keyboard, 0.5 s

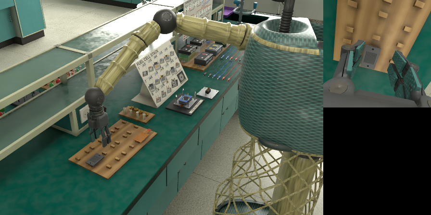R -291 986 1282, 1 100 0, 85 -1 -53, 60. Base. Camera 1934, 0 53 85, 100 0 0

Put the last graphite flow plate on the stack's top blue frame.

> a28 f53 s32
